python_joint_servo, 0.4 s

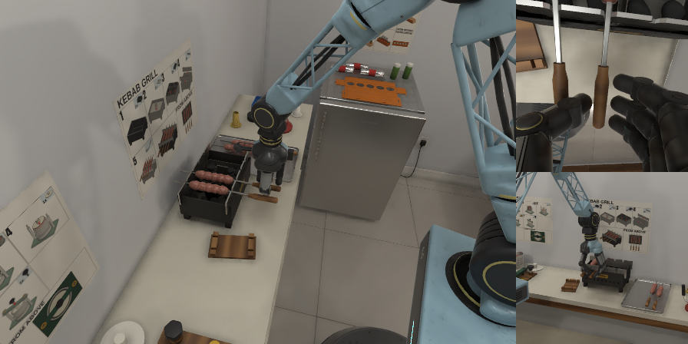R joints 11 27 -2 119 -8 32 69, 614 -145 991, 2 -10 -99, 28 -96 10, 23, tips 0 -25 175, 30 22 178, 0 21 178, -30 21 178. Torso joints 555. Base. Camera 350 505 1658, 31 -68 -66, -89 -45 4
arm.servo_j([0.184, 0.467, -0.032, 2.072, -0.148, 0.564, 1.200])
arm.gripper.move(0.023)
arm.move_thumb(0.000, -0.025, 0.175)
arm.move_index(0.030, 0.022, 0.178)
arm.move_middle(0.000, 0.021, 0.178)
arm.move_ring(-0.030, 0.021, 0.178)
torso.move(0.555)
base.move(0.000, 0.000, 0.000)

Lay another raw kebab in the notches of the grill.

arm.servo_j([0.190, 0.453, -0.030, 2.079, -0.144, 0.559, 1.193])
arm.move_thumb(0.000, -0.024, 0.175)
arm.move_middle(0.000, 0.022, 0.178)
arm.move_ring(-0.030, 0.022, 0.178)
